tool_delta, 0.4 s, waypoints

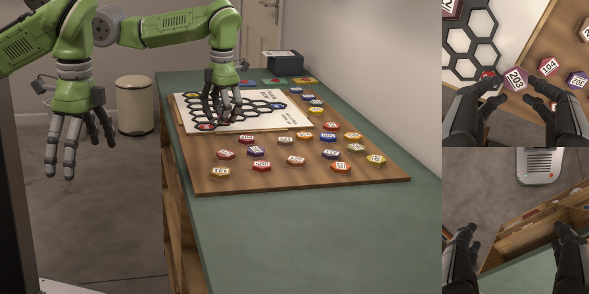R -247 407 885, 0 100 0, 31 0 95, 126, tips 18 -74 147, 18 74 147, -18 74 147, -18 -74 147. L 7 483 1303, 0 100 0, 61 0 -79, 38, tips 18 27 146, 18 -27 147, -18 -21 145, -18 21 145. Base. Camera 554, 1 40 92, 100 -2 0

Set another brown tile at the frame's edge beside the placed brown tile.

R500500500500500500500 L584451503500500442485t500496499i500506499m500500500r500500500 B500500500
